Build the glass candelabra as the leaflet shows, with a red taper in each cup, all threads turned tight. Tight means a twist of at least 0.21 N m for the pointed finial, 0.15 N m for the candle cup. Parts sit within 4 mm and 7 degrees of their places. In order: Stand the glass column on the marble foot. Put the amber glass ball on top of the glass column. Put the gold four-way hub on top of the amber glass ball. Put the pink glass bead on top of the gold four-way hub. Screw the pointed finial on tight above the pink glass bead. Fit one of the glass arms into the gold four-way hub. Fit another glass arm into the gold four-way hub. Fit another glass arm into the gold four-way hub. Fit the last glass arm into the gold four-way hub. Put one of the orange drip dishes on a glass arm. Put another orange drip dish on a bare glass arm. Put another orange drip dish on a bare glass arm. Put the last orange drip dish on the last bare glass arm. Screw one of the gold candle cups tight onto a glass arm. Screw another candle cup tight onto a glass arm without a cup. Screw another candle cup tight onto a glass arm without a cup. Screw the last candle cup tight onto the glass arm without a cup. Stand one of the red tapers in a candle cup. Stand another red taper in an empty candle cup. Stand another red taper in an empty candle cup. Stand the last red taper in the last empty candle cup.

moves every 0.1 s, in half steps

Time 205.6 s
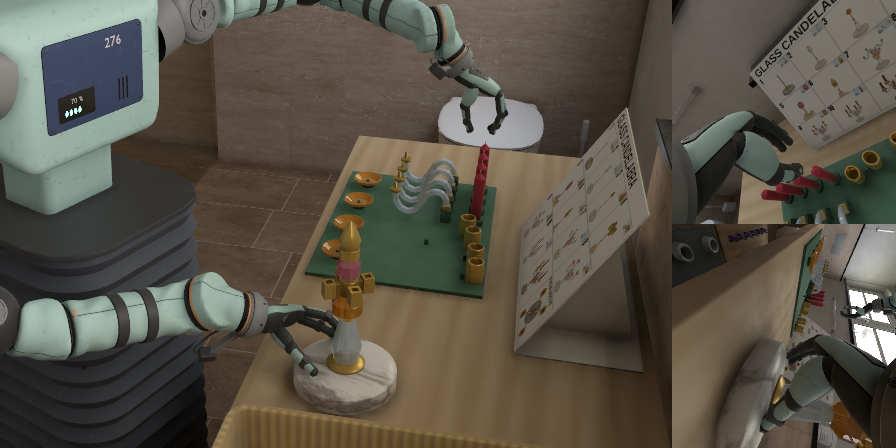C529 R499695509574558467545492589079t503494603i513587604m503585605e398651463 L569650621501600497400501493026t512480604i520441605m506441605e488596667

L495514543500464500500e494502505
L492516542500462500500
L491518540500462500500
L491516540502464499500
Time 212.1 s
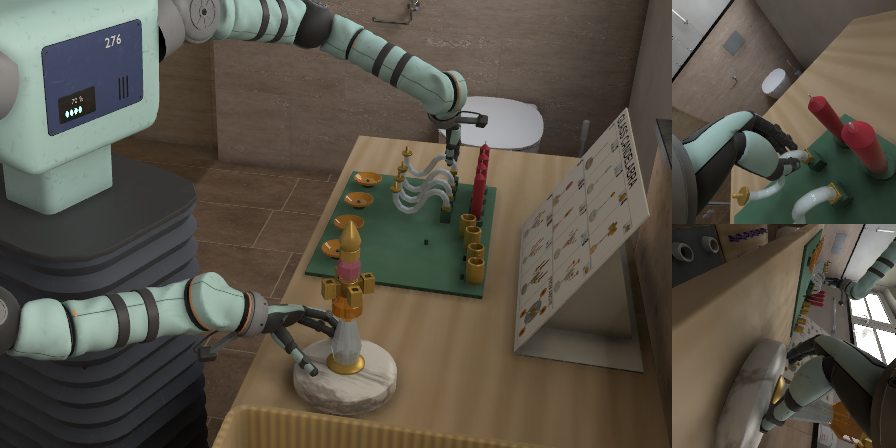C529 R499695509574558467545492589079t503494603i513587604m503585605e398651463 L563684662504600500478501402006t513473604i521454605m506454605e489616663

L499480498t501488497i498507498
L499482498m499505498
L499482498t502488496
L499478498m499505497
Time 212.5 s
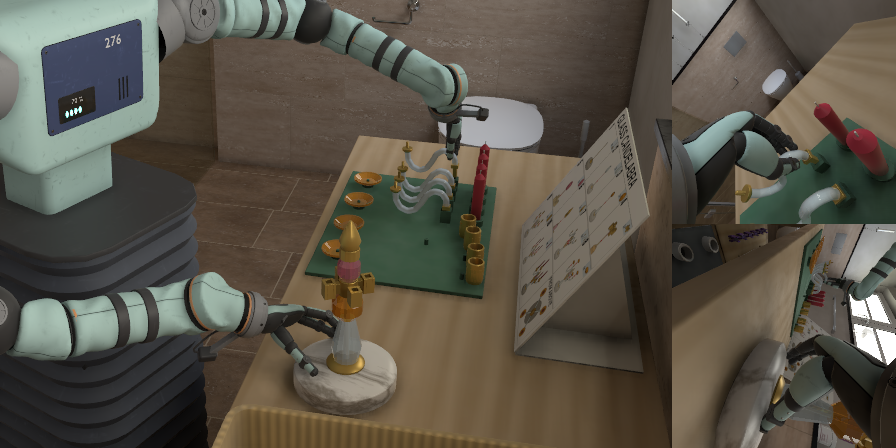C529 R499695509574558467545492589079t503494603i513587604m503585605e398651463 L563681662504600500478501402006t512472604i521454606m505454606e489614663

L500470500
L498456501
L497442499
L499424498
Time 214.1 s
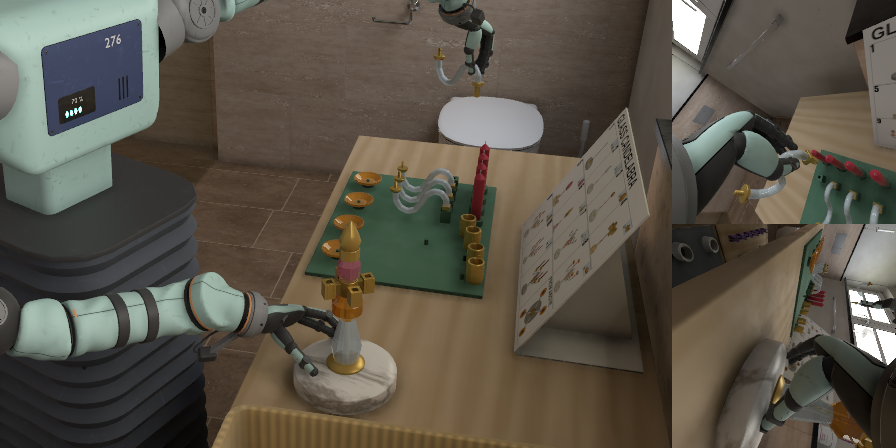C529 R499695509574558467545492589079t503494603i513587604m503585605e398651463 L568628638502600499427501432006t512472604i521454606m505454605e488586666

L509462448500536500500
L508462446500536500500
L508462446500538500500
L509460448500538500500
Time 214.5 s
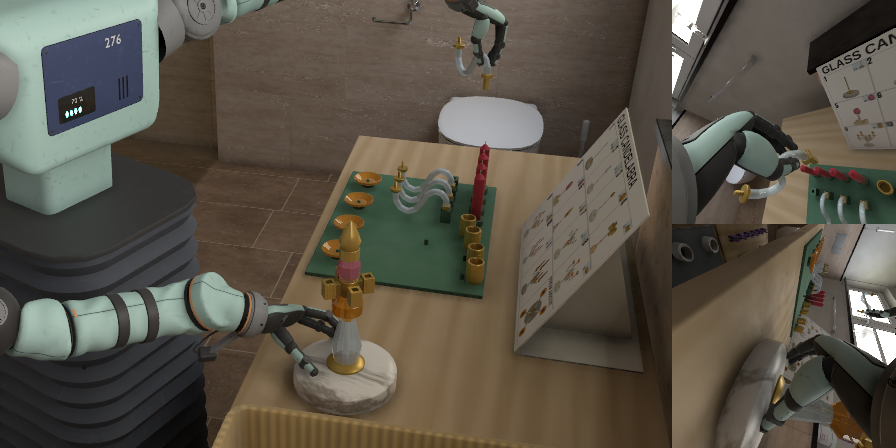C529 R499695509574558467545493589079t503494603i513587604m503585605e398651463 L570620627501600499411501455006t512472604i521454606m505454605e491588664

L509462448500536500500
L508464444501536502500
L505466444501536502500
L503468445500538500500
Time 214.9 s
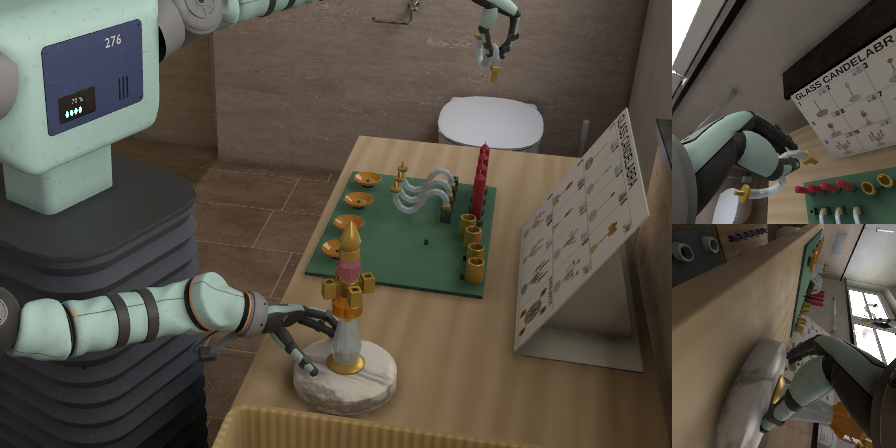C529 R499695509574558467545493589079t503494603i513587604m503585605e398651463 L571612615500600500402500482006t512472604i521454606m505454605e496592659

L499472445500538500500e523518475
L496474444500536500500e524520472
L494476440500536500500
L493480438500538500500
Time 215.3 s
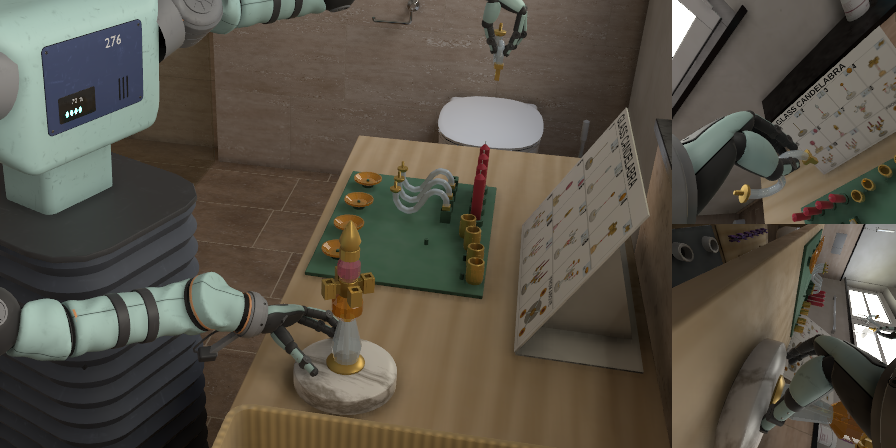C529 R499695509574558467545493589079t503494603i513587604m503585605e398651463 L571607602500600500401500510006t512472604i521454606m505454605e501595653

L491482439500538500500t503489496
L489484438500536500500
L485486436499536498500
L482490435499536498500
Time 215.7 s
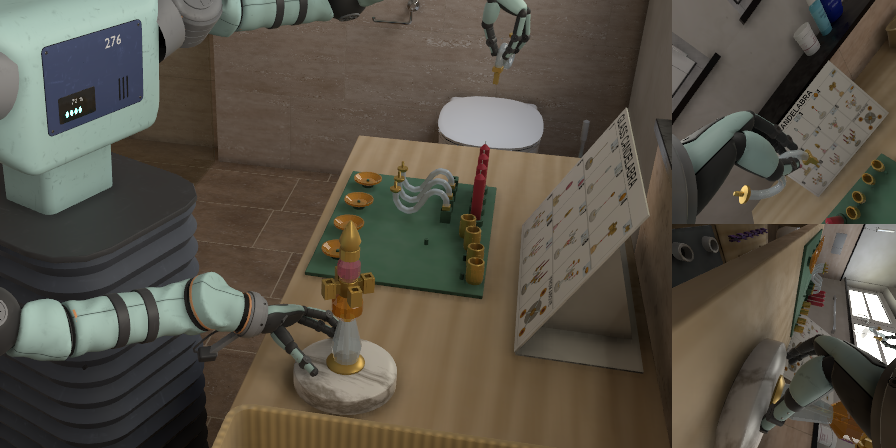C529 R499695509574558467545493589079t503494603i513587604m503585605e398651463 L568605589500600501407500538006t513472604i521454606m505454605e505598647

L481492436500536500500i497509497
L480492434500538500500
L480494434500538500500
L480494434500536500500
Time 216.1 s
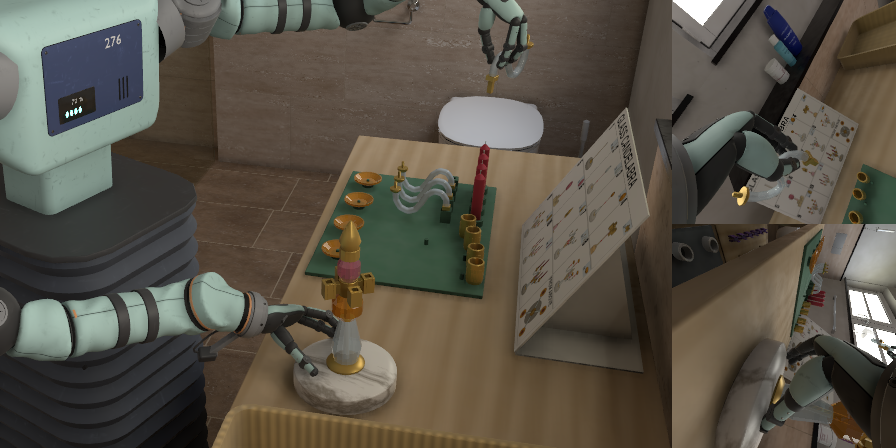C529 R499695509574558467545493589079t503494603i513587604m503585605e398651463 L564604574501600501422500563006t513472604i520454606m505454605e509600639

L479494432500536500500e518512452
L479494432500538500500e517514449
L478496435500538500500e515510450
L478496435500536500500e513506451
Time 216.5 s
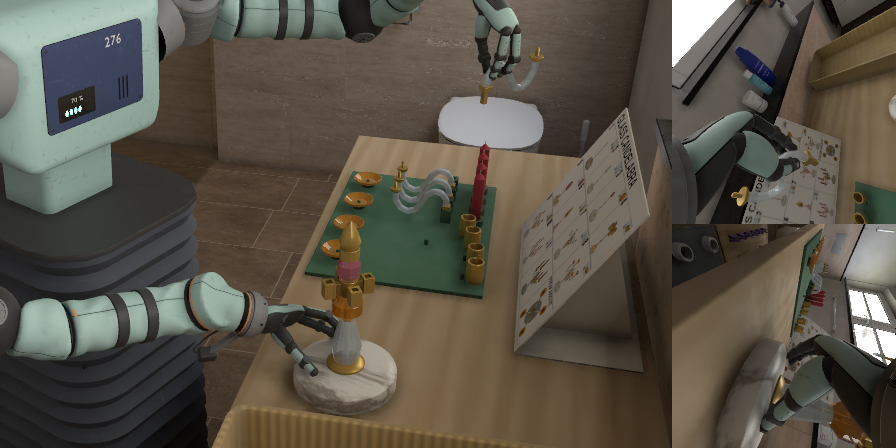C529 R499695509574558467545493589079t503494603i513587604m503585605e398651464 L559603560501600501443500582006t513473604i520454606m505454605e513602628

L478496435500536500500e512504449
L477496438499536498500e510504450
L475496439501536497500e508504449
L474500441500536500500
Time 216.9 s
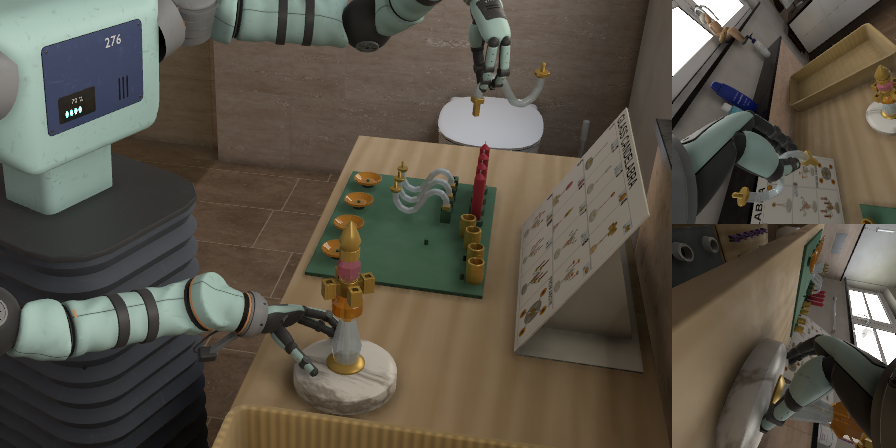C529 R499695509574558467545493589079t503494603i513587604m503585605e398651464 L554603546502600501468499595006t513473604i520454606m505454605e515602617

L474502444500538500500
L470502446499538498500
L469504448499536498500
L468506451500536500500
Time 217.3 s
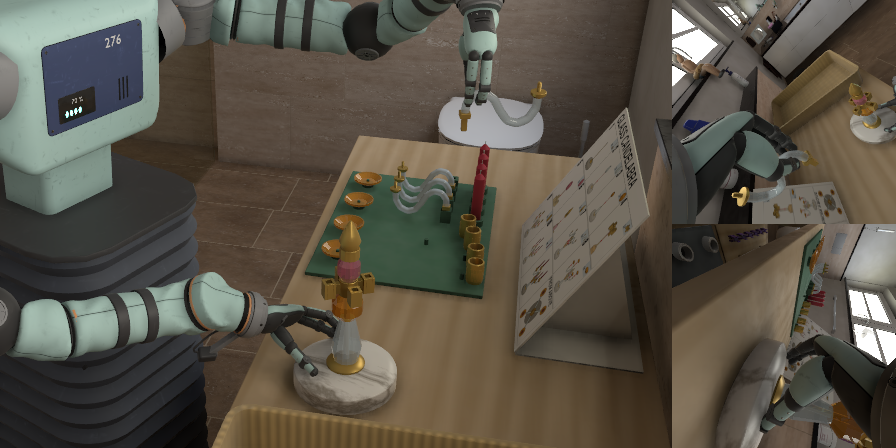C529 R499695509574558467545493589079t503494603i513587604m503585605e398651464 L548604535502600501496500600006t513473604i520454606m505454605e515603607

L466506452500536500500
L466508455499536498500
L465510457499536498500
L464512460499536498500
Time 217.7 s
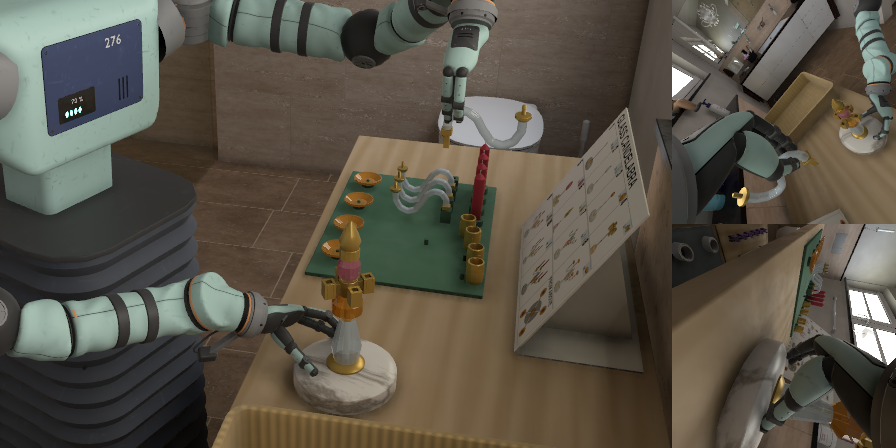C529 R499695509574558467545493589079t503494603i513587604m503585605e398651464 L540607525503600500524500597006t513473604i520454606m505454605e515603598

L463514463500538500500
L461514464500538500500e490508454
L460514462499536498500
L462514461499536498500
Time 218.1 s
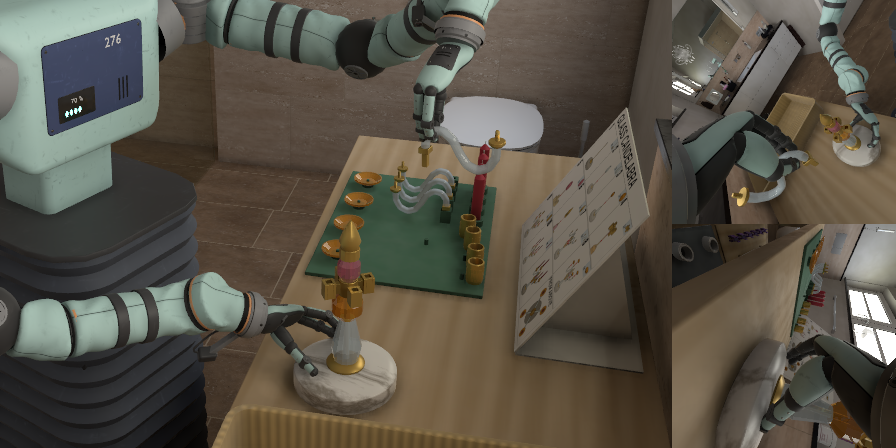C529 R499695509574558467545493589079t503494603i513587604m503585605e398651464 L532611516504600498551500586006t513473604i520454606m505454605e513605589

L461514464500536500500
L461514464500536500500
L461514464499536498500
L461514464499536498500
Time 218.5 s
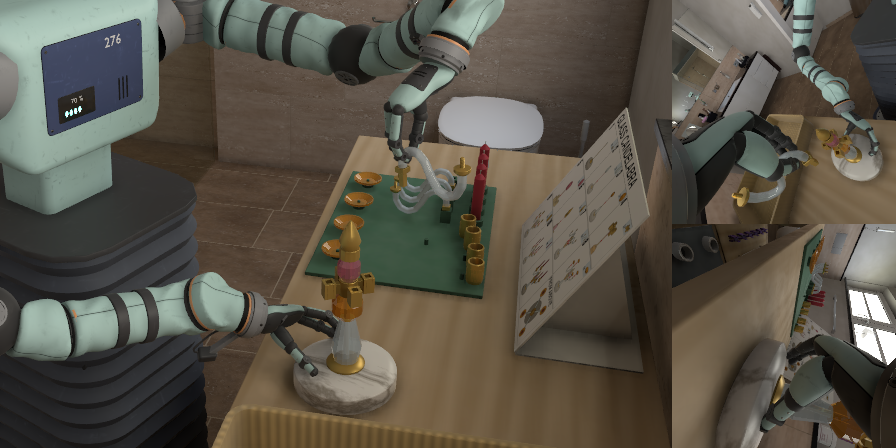C529 R499695509574558467545493589079t503494603i513587604m503585605e398651464 L523614508504600497573499569006t513473604i520454606m505454605e510604580

L461514464500536500500
L461514464500538500500
L461516464499538498500
L461522464499536498500
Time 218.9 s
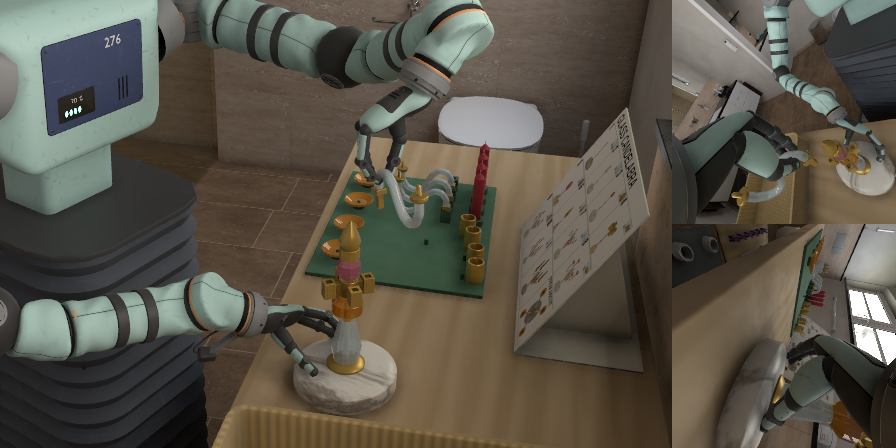C529 R499695509574558467545493589079t503494603i513587604m503585605e398651464 L515619500503600496589499545006t513473604i520454606m505454605e505602569

L465536466499534498500
L475560477499524498500
L486580487500512500500
L495578496498506501500
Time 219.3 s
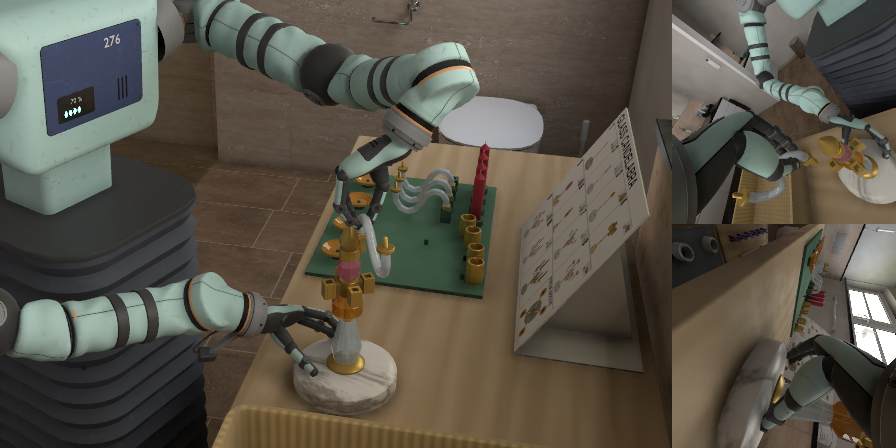C529 R499695509574558467545493589079t503495604i513587604m503585605e398651464 L510633495502600496595499530006t513473604i520454606m505454605e499607562

L498564501
L499546503
L499530503
L500512500
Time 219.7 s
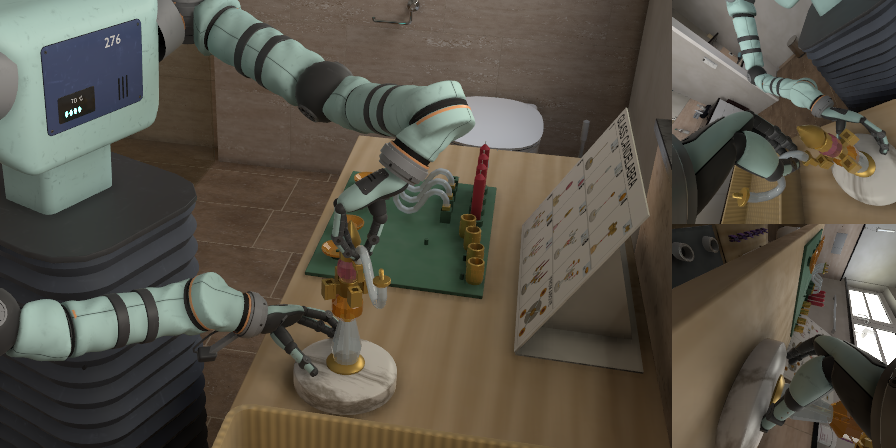C529 R499695509574558467545493589079t503495603i513587604m503585605e398651464 L510643495502600495595499530006t513473604i520454606m505454605e498613563

L501502502
L501498502
Lt502489497i498509496m500504498
hold
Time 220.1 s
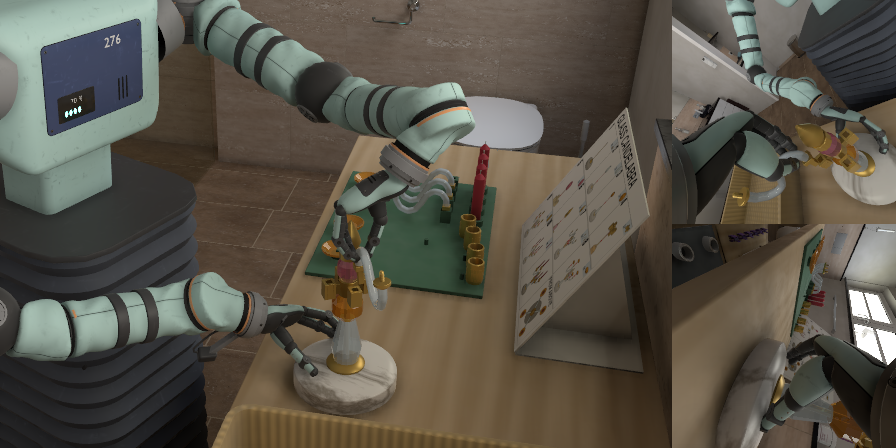C529 R499695509574558467545493589079t503495603i513587604m503585605e398651464 L510643495503600495595499530006t512473604i520454606m505454605e498614563

hold
hold
hold
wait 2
L500498504
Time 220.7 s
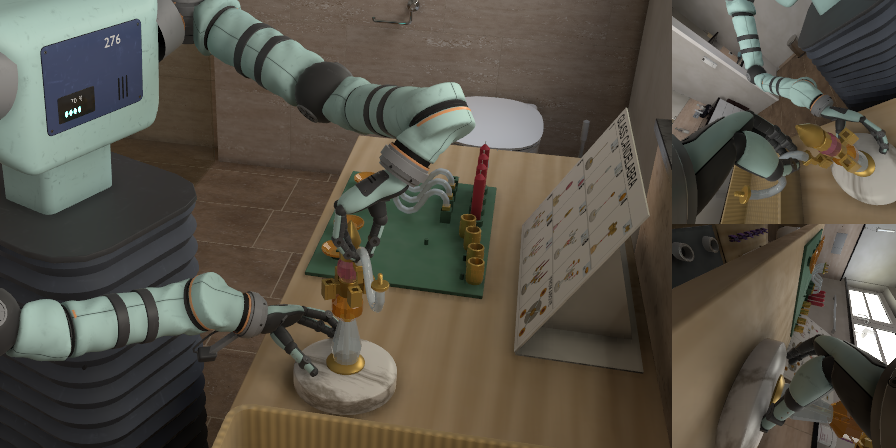C529 R499695509574558467545493589079t503495603i513587604m503585605e398651464 L510643495503600495595499530006t512473604i520455606m505454605e498614563

hold
hold
L500498500
hold
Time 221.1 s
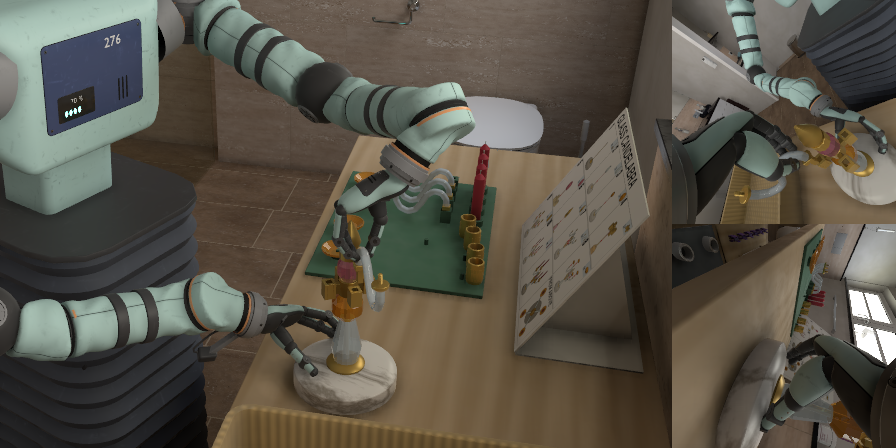C529 R499695509574558467545493589079t503495603i513587604m503585605e398651464 L510643496503600495595499530006t512473604i520455606m505454605e498614563

L500498500500498500500
L498502501503492505500
L498504501503486510500
L498506501499490507500
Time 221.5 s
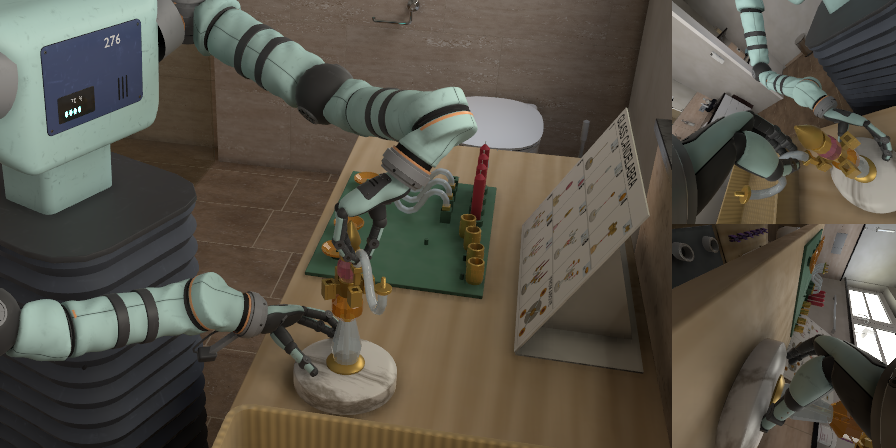C529 R499695509574558467545493589079t503495603i513587604m503585605e398651464 L510644495498600497593503536006t512473604i520455606m505454605e498615564

L499506503499496503500
L499504503
L500504500
L500506500
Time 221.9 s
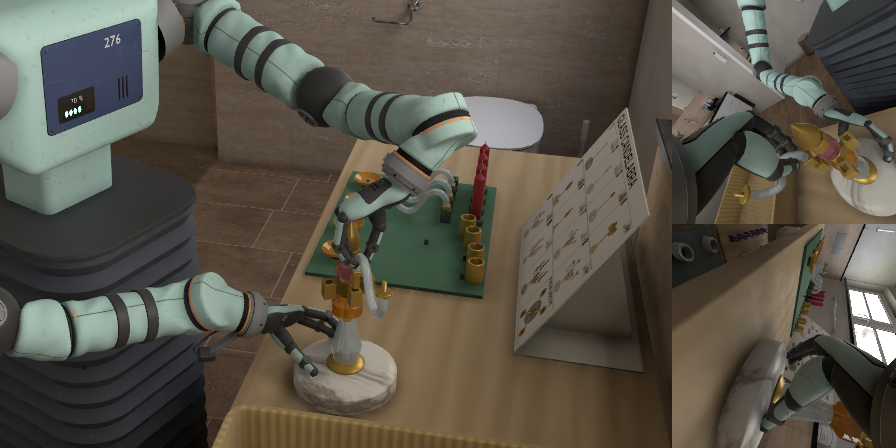C529 R499695509574558467545493589079t503495603i513587604m503585605e398651464 L510646496498600496593503537006t512473604i520455606m505454605e498616564

L500504500
L499504503
L499504503
L501506502
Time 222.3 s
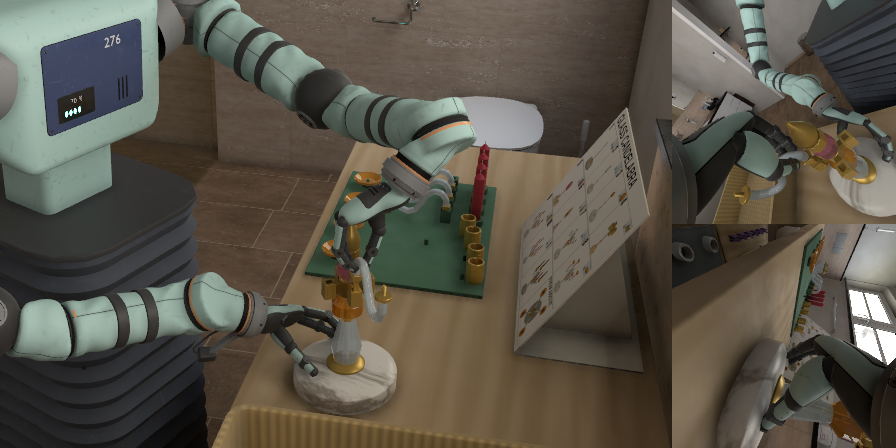C529 R499695509574558467545493589079t503495603i513587604m503585605e398651464 L510647496498600496593503537006t512473604i520455606m505454605e498617564

L500508500
L500508500
L501508502
L499508503
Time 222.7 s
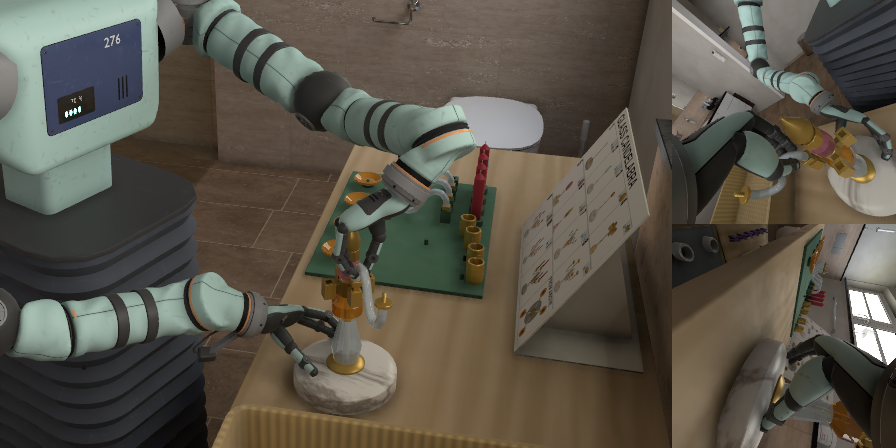C529 R499695509574558467545493589079t503495603i513587604m503585605e398651464 L510650496498600496593503537006t512473604i520455606m505454605e497618564

L498508501
L500508500
L500508500
hold
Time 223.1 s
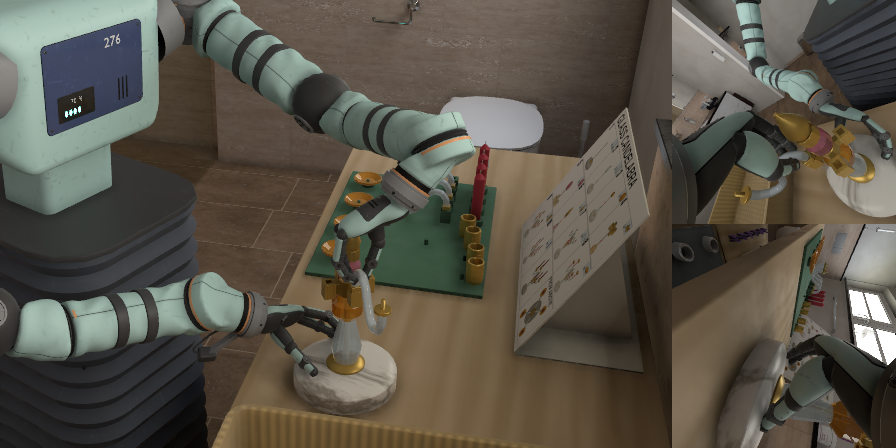C529 R499695509574558467545493589079t503495604i513587604m503585605e398651464 L509652495498600496593503537006t512473604i520455606m505454605e497619564

hold
Lt502491498i499506498m500503499
Lt501497499i500502499m500501499
Lt500501500i500499500m500499500
Lt500501500m500499500
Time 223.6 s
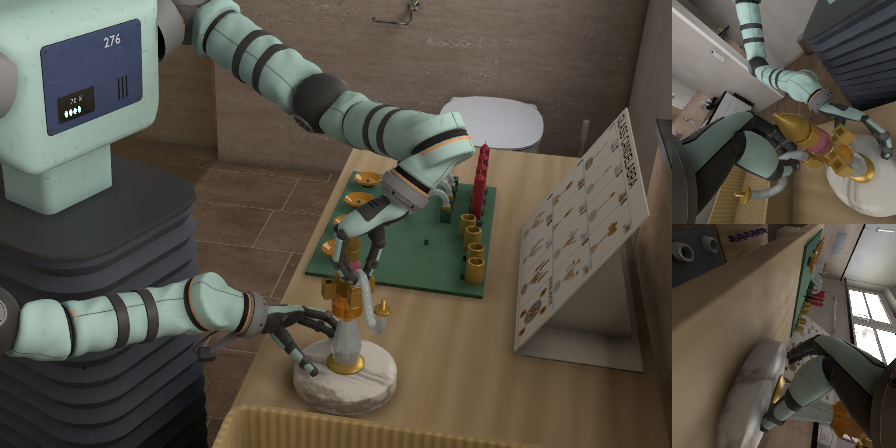C529 R499695509574558467545493589079t503495603i513587604m503585605e398651464 L509652495498600496593503537009t512474604i520453606m505453605e497619564

Lt500502500i499498500m500498500
Lt500502500i500498500m500497500
Lt500506500i500493500m500492500
Lt501505500i500491499m500492500
Lt501502500i500493500
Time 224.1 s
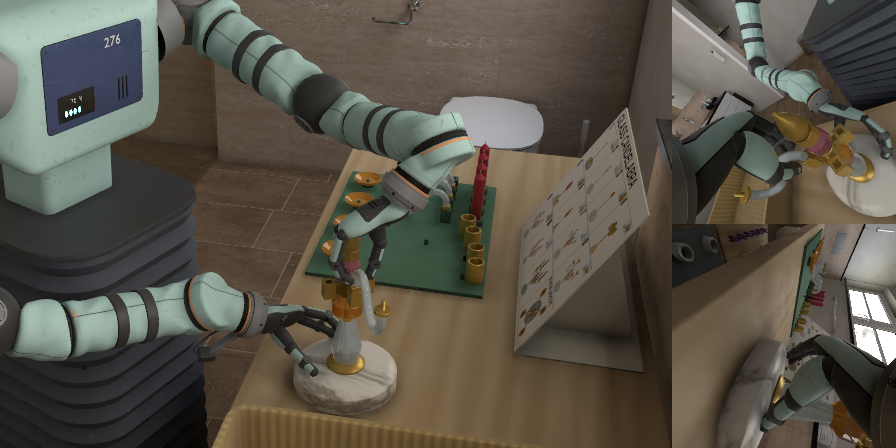C529 R499695509574558467545493589079t503495603i513587604m503585605e398651464 L510652495498600496593503537020t512479604i520447605m505446605e497619564

Lt501499500m500497500
hold
hold
L501484502
L501466502
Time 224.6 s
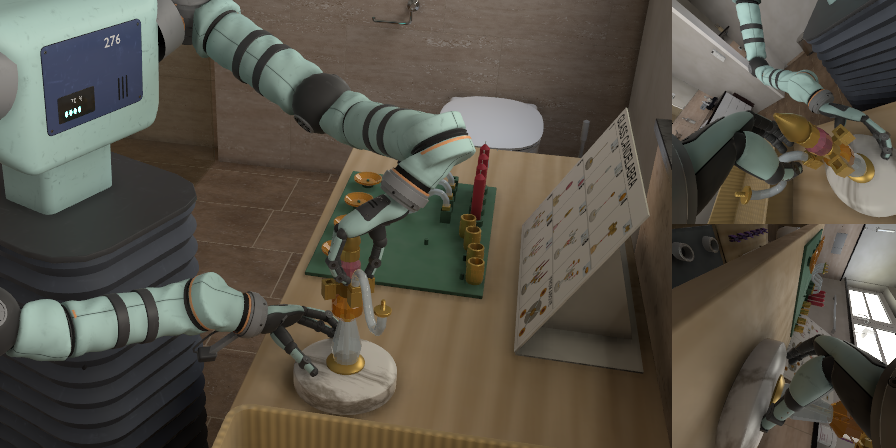C529 R499695509574558467545493589079t503495603i513587604m503585605e398651464 L510651496498600496593503537022t513478604i520443606m505443605e497618564

L498448501
L499432503
L505418509500492500500
L511414517500484500500t500502500i500498499m500498500
